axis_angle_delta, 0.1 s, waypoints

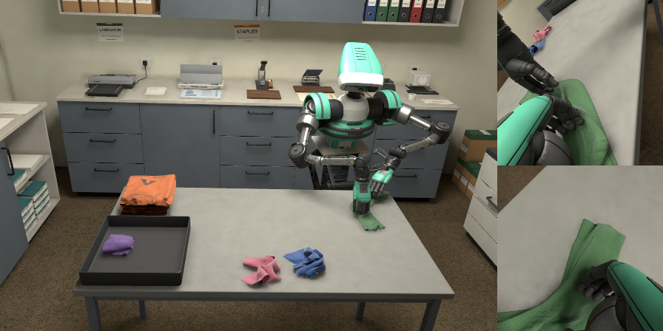R 541 -147 33, -46 19 -86, 85 -19 -50, 52, tips 14 14 124, 21 81 126, 4 80 125, -13 80 122, -28 83 110. L 438 -26 20, 2 -5 -100, -46 89 -5, 61, tips 15 -7 124, 21 -83 125, 4 -83 125, -13 -83 122, -27 -85 109. Base. Camera 1999 -1075 1012, -87 23 -44, 24 97 3

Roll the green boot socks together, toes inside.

right position: 0.0 0.0 -0.2; rotation: -0.12 -0.87 -0.47 0.3; gripper: 5.4; thumb: 0.0 0.0 0.0; index: 0.0 0.2 -0.1; middle: 0.0 0.2 0.1; ring: 0.0 0.0 0.0; little: 0.0 -0.1 0.0
left position: -0.2 0.4 0.0; gripper: 7.1; thumb: 0.0 0.6 0.0; index: 0.0 -0.5 0.0; middle: 0.0 -0.5 0.0; ring: 0.0 -0.5 0.0; little: 0.0 -0.4 0.0
base: 0.0 0.0 0.0
